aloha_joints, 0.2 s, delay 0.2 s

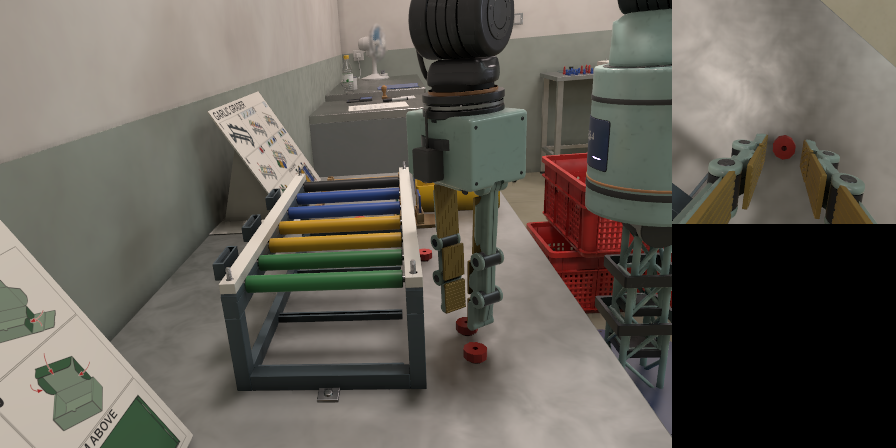R joints -54 57 92 0 32 22, 525 687 48, -1 -1 -100, -53 85 0, 40. Torso joints 235. Base. Camera 599 1302 372, 13 -94 -32, -99 -10 -9
[-0.945, 0.986, 1.608, 0.006, 0.557, 0.383, 0.23, 0.235, 0.000, 0.000, 0.000]

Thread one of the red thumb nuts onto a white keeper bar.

[-0.945, 1.009, 1.609, 0.006, 0.529, 0.382, 0.23, 0.235, 0.000, 0.000, 0.000]
